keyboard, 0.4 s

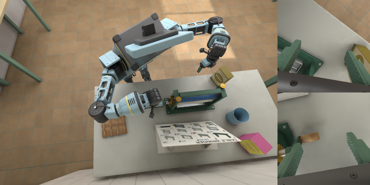R 67 887 249, 0 100 0, -99 -1 -10, 80. L 466 888 548, 0 100 0, 88 0 47, 80. Base. Camera 1962, -2 93 38, 100 2 0

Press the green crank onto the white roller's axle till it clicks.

esc
